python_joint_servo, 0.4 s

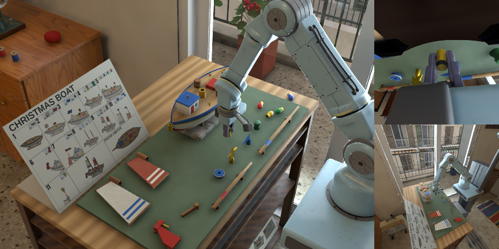R joints 11 43 3 116 -13 24 -4, 515 -66 54, 0 0 -100, -7 -100 0, 16. Torso joints 574. Base. Camera -31 942 1054, 44 -62 -65, -82 -57 0
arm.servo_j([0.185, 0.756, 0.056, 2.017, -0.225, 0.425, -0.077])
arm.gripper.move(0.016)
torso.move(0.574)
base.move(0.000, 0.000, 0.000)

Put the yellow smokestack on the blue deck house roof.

arm.servo_j([0.179, 0.617, 0.119, 1.940, -0.290, 0.690, -0.116])
arm.gripper.move(0.007)
